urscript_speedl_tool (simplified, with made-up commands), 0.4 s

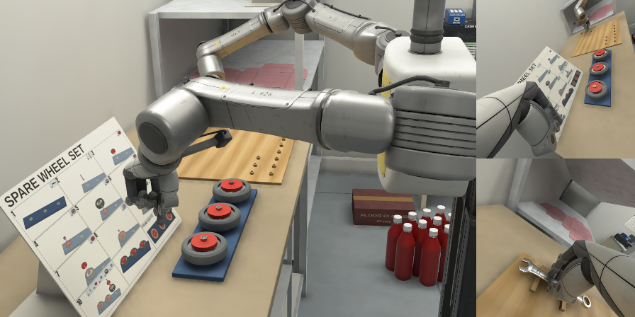R -98 671 1874, -2 100 9, 21 -8 98, 9, tips 16 37 134, 25 62 136, 7 62 135, -11 44 63. L -149 476 832, 0 100 0, 55 0 -83, 0, tips 23 -48 87, 19 -51 134, 7 -47 81, -11 -44 71. Base. Camera 708, -1 41 91, 100 4 0

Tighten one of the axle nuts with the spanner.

right: speedl(in_tool([0.001, 0.001, -0.005, 0.00, 0.00, 0.00]), a=5)
right: rq_move(255)
right: set_thumb([0.000, 0.000, 0.000])
right: set_index([0.000, 0.000, 0.000])
right: set_middle([0.000, 0.000, 0.000])
right: set_ring([0.000, 0.001, -0.002])
left: speedl(in_tool([0.000, 0.000, 0.000, 0.00, 0.00, 0.00]), a=5)
left: rq_move(255)
left: set_thumb([0.000, 0.000, 0.000])
left: set_index([0.000, 0.000, 0.000])
left: set_middle([0.000, 0.000, 0.000])
left: set_ring([0.000, 0.000, 0.000])
set_base([0.000, 0.000, 0.000])
